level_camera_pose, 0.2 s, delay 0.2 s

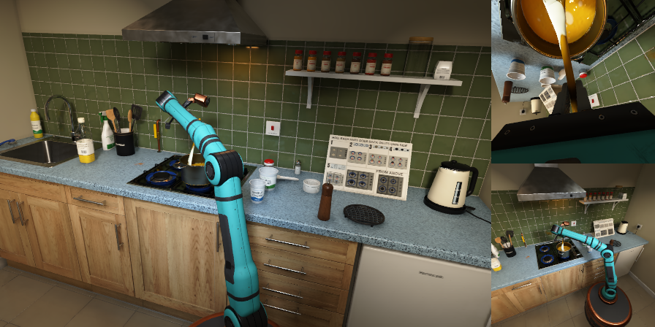R -231 431 1556, 60 74 30, -45 0 89, 13. Base. Camera 720, 1 36 93, 100 -3 0
R442608639560574530455500589013 B500500500

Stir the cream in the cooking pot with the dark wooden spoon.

R454606650570561538456494590000
